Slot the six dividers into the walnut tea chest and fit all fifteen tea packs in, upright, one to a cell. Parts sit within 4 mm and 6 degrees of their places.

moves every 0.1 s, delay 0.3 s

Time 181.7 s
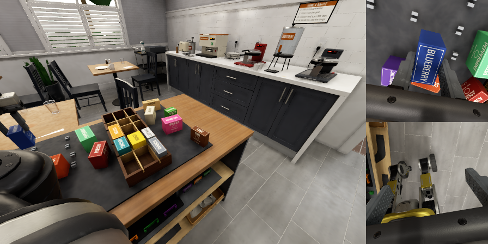C536 R575554253500600500581500441110e619511197 L355576343500600500578500563035e385523277 E535535

B500500450
B500500462
L499500499 B500500475
R499500501 B500500489
L499500498 B505500498
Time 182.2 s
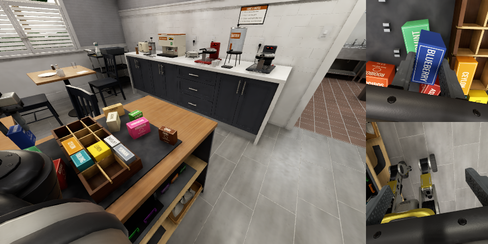C536 R575554253500600500581500441110e619511197 L355576343500600500578500562035e385523278 E535535

L499500499 B514500501
L501500501500499500500 B525500501
B535500501
B545500500
L500500501 B553500500
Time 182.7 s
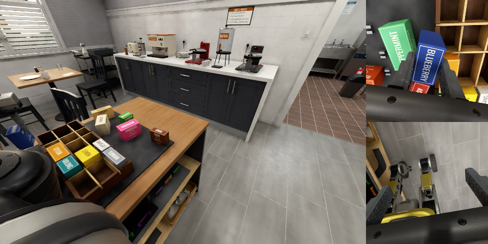C535 R575554253500600500581500441110e619511198 L355576342500600500578500562035e386524278 E535535

B558500500
B562500501
B566500501
B567500501
B566500500
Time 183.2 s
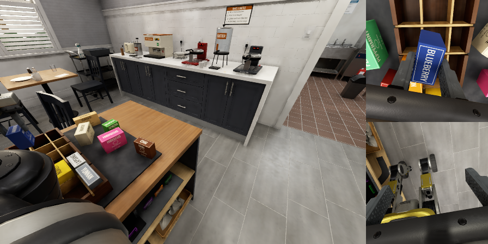C536 R574554253500600500581500441110e619511197 L355576343500600500578500563035e385523277 E535535

B563500500
B558500501
B552500501
B545500500
B537500500
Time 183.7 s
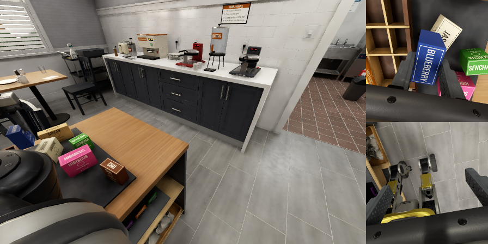C536 R574554253500600500581500441110e619511197 L355576342500600500578500563035e385523277 E535535

B527500500
B516500500
B506500502
B500500513
B499500530
